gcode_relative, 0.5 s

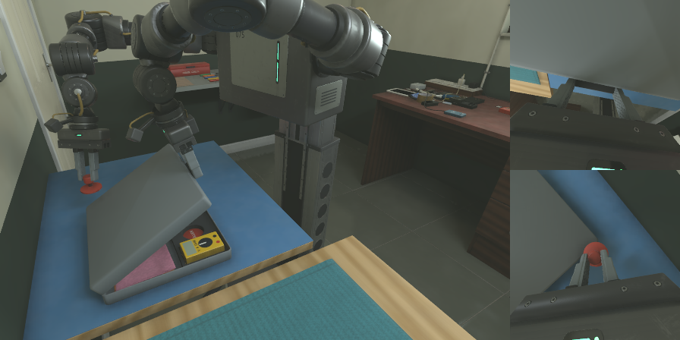R 569 -179 937, 23 21 -95, 69 -72 1, 22. L 394 46 989, -25 7 -97, -28 -96 0, 70. Base. Camera 721 606 1329, -60 -63 -49, -72 69 0

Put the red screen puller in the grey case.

T1 G91 G1 X-78.6 Y-72.3 Z-0.8 A0.0 B0.0 C0.0 S0.5
T2 G91 G1 X45.9 Y-13.4 Z57.2 A-0.8 B-2.2 C0.0 S60.2
